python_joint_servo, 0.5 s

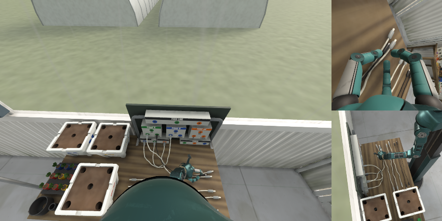R joints 25 -12 81 -27 -29 134, 299 -254 800, -10 -79 -60, -90 -19 40, 24, tips 0 -21 153, 17 10 152, -17 10 153. Torso joints 801. Base. Camera 109 -8 1694, 67 -7 -74, -10 -100 0
arm.servo_j([0.442, -0.204, 1.408, -0.473, -0.511, 2.347])
arm.gripper.move(0.024)
arm.move_thumb(0.000, -0.021, 0.153)
arm.move_index(0.017, 0.010, 0.152)
arm.move_middle(-0.017, 0.010, 0.153)
torso.move(0.801)
base.move(0.000, 0.000, 0.000)

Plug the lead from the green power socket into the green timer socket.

arm.servo_j([0.548, -0.186, 1.378, -0.329, -0.454, 2.136])
arm.gripper.move(0.021)
arm.move_thumb(0.000, -0.019, 0.152)
arm.move_index(0.016, 0.009, 0.152)
arm.move_middle(-0.016, 0.010, 0.152)
